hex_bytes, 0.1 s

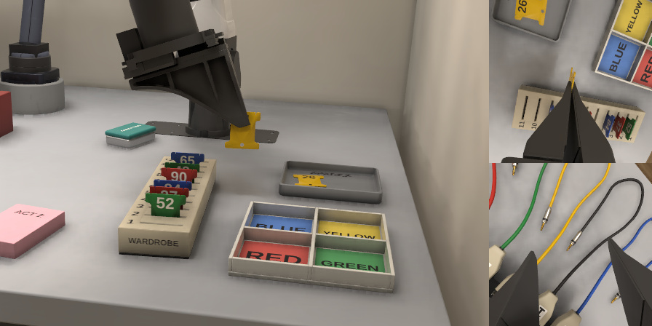R -690 130 739, 15 81 -56, -67 -34 -67, 75. L 3 149 635, 33 94 -10, -1 -10 -99, 1. Camera 984, 1 30 95, 100 -4 0

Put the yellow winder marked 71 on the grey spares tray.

8008008008008008000009087C38627A4813784FFF
